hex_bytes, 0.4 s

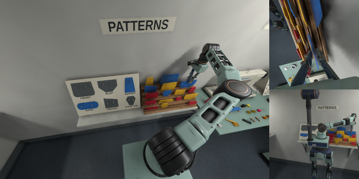R 491 537 597, -1 100 3, -16 -3 99, 18. Base. Head -10 48. Camera 773, 0 74 67, 100 0 0

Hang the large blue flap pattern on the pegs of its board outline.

7FF800812800800800F2F800800800800800
